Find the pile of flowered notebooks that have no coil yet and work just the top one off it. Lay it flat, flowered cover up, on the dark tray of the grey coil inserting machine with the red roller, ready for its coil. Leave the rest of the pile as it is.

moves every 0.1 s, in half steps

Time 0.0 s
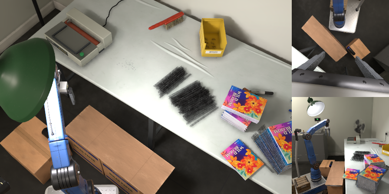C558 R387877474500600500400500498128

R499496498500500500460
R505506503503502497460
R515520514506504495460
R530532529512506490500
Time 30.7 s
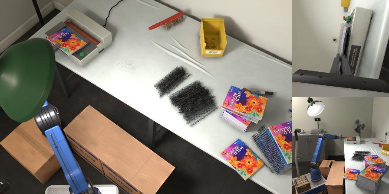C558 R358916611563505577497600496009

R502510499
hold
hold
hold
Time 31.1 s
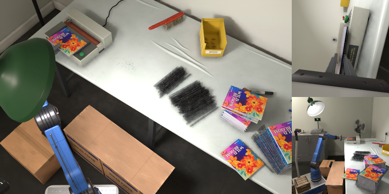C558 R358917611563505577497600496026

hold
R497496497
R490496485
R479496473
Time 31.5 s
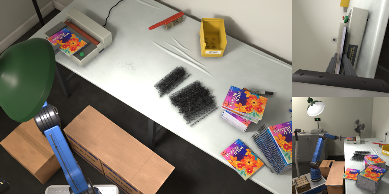C558 R356917609563505577497600496025

R474490467
R476484466
R486474478
R495470491
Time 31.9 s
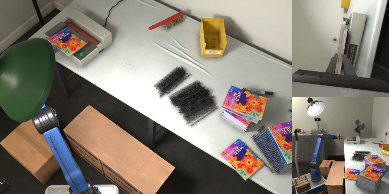C558 R352915604563505577497600496025

R500480497
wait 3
R502496499
hold
R499496498
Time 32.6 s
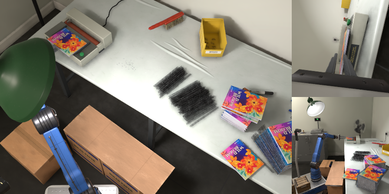C558 R352913604563505577497600496025

hold
hold
hold
R508496509
R516496518
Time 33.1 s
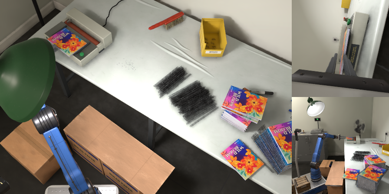C558 R352913606563505577497600496025

R518496521
R517494520
R518496521
R518496521
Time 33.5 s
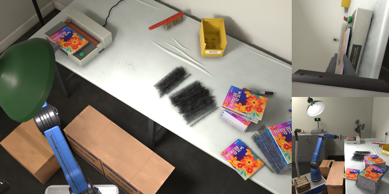C558 R356913610564505577497600496025

R518494524
R520494523
R522496523
R521496521
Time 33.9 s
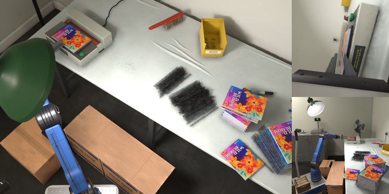C558 R361913616564505577497600496025

R517496520
R514494517
R513494512
R509496508
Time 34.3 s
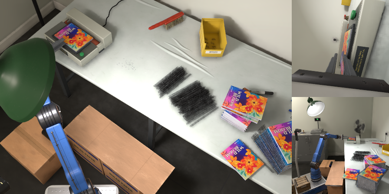C558 R363913619563505577497600496025

hold
R502496499
hold
hold
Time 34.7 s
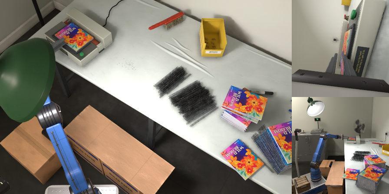C558 R364913620563505577497600496025

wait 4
R499496498
hold
hold
hold
R490488485
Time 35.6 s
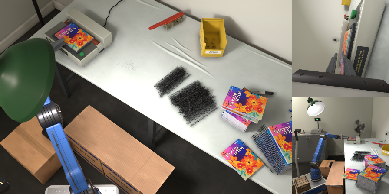C558 R363913619563505577497600496025

R480478470
R470456459
R467438455
R465430453
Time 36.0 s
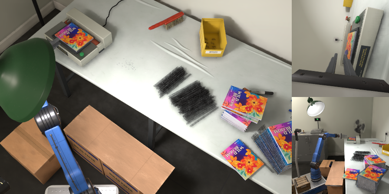C558 R356903611563505577497600496025

R469434458
R475448468
R485464479
R494480490
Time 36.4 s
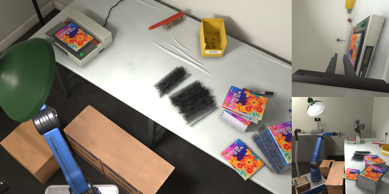C558 R352894605563505577497600496025

R498490494501500502500
hold
hold
hold
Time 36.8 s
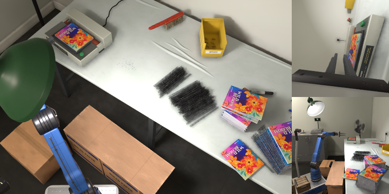C558 R351894605563505577496600496025

hold
hold
hold
hold
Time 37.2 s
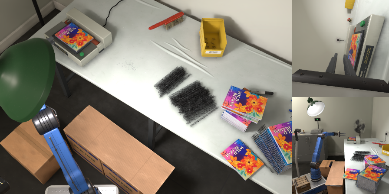C558 R351894605563505577496600496025

hold
hold
hold
hold
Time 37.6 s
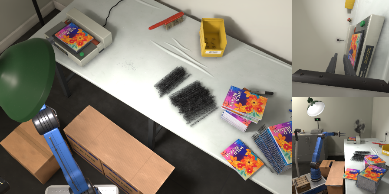C558 R351894605563505577496600496025

done
